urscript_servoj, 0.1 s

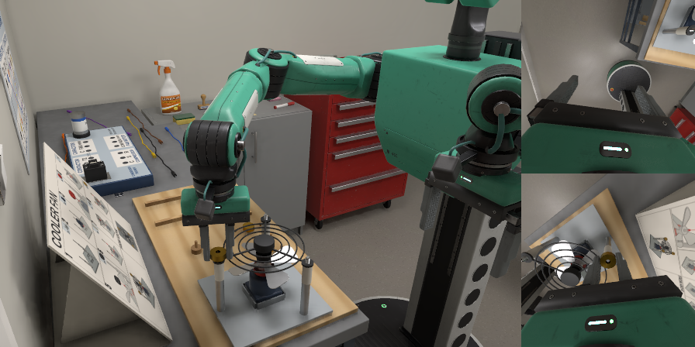R joints 100 -5 -104 51 -73 85 163, 702 91 157, 0 0 -100, 94 -34 0, 29. L joints 112 73 -90 123 107 -104 52, 436 356 264, 0 0 -100, 0 -100 0, 110. Torso joints 620. Base. Camera 903 650 605, -41 -80 -44, -89 45 1
servoj([1.7439, -0.0838, -1.8133, 0.8832, -1.2757, 1.4815, 2.8468]) # right
rq_move(189) # right
servoj([1.9543, 1.2701, -1.5735, 2.1485, 1.8697, -1.8084, 0.9134]) # left
rq_move(0) # left
set_torso([0.620])
set_base([0.000, 0.000, 0.0000])

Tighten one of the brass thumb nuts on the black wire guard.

servoj([1.7456, -0.0844, -1.8157, 0.8853, -1.2737, 1.4818, 2.8791]) # right
rq_move(255) # right
